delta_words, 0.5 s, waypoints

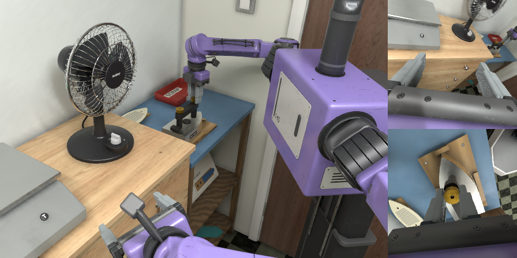R 38 636 1269, 0 100 0, 72 0 -70, 27. L -77 455 450, -46 36 81, 80 -22 56, 94. Base. Camera 775, 3 52 85, 100 -5 0

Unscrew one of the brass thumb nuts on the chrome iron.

R right 0 ccw 75 close 27 L right 0 B500500500
